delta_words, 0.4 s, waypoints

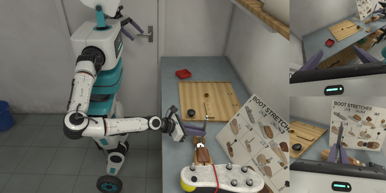R 239 704 647, 89 43 18, 19 1 -98, 13. L -73 521 1423, 72 59 -37, -47 2 -88, 128. Base. Camera 843, -2 60 80, 100 4 0

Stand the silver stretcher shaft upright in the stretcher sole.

R right 2 down 13 away 2 tipnear 1 close 13 L right 0 B500500500
